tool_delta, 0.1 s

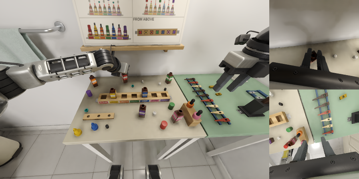R 318 220 229, 0 100 0, 100 0 0, 42. L -63 298 456, 24 67 70, 95 0 -32, 17. Base. Head 0 45. Camera 392, 0 71 71, 100 0 0

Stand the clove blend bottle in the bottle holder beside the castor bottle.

R500500500500500500500 L477483459490500509483 B500500500
